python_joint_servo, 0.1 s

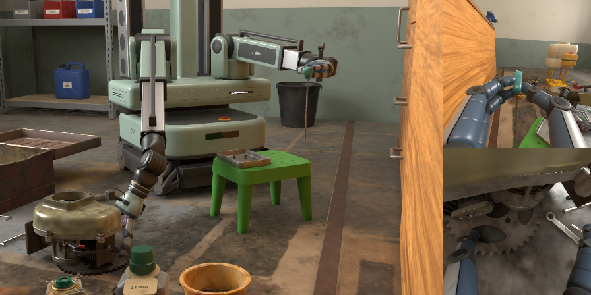R joints 21 63 252 -38 -55 165, 616 -523 23, 2 -55 -84, -98 -19 10, 126, tips 0 -74 146, 12 102 130, -12 102 130. L joints 15 83 51 93 -65 -8, 658 103 468, 64 -77 0, -77 -64 0, 5, tips 0 13 145, 12 -10 145, -12 -8 146. Torso joints 18. Camera 1989 -900 585, -87 45 -21, 46 89 0
right.servo_j([0.374, 1.107, 0.252, -0.658, -0.961, 2.888])
right.gripper.move(0.126)
right.move_thumb(0.000, -0.074, 0.146)
right.move_index(0.012, 0.102, 0.130)
right.move_middle(-0.012, 0.102, 0.130)
left.servo_j([0.259, 1.445, 0.051, 1.631, -1.135, -0.140])
left.gripper.move(0.005)
left.move_thumb(0.000, 0.013, 0.145)
left.move_index(0.012, -0.010, 0.145)
left.move_middle(-0.012, -0.008, 0.146)
torso.move(0.018)

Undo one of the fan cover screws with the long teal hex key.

right.servo_j([0.359, 1.100, 0.254, -0.650, -0.972, 2.834])
right.move_thumb(0.000, -0.085, 0.140)
right.move_index(0.012, 0.101, 0.130)
right.move_middle(-0.012, 0.102, 0.129)
left.servo_j([0.258, 1.445, 0.051, 1.631, -1.134, -0.139])
left.gripper.move(0.000)
left.move_thumb(0.000, -0.004, 0.137)
left.move_index(0.012, 0.006, 0.137)
left.move_middle(-0.012, 0.007, 0.138)
